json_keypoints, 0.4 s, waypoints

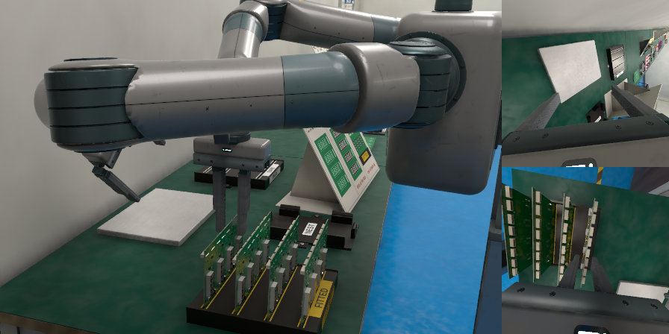R 365 241 122, 1 0 -100, 99 16 1, 30. L 614 169 175, 2 -71 -71, 2 -71 71, 128. Base. Camera -68 1005 516, 44 -85 -30, -89 -46 1
{"right": {"points": [363.5, 240.6, 242.2, 340.7, 236.7, 121.8, 389.8, 244.7, 122.5]}, "left": {"points": [612.3, 253.5, 259.7, 615.3, 116.4, 227.1, 613.0, 221.0, 122.5]}, "base": [0.0, 0.0, 0.000]}

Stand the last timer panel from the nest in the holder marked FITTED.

{"right": {"points": [363.9, 240.7, 262.0, 340.6, 237.0, 141.7, 389.8, 245.0, 142.3]}, "left": {"points": [612.2, 253.4, 260.2, 615.2, 116.2, 227.7, 612.9, 220.9, 123.0]}}
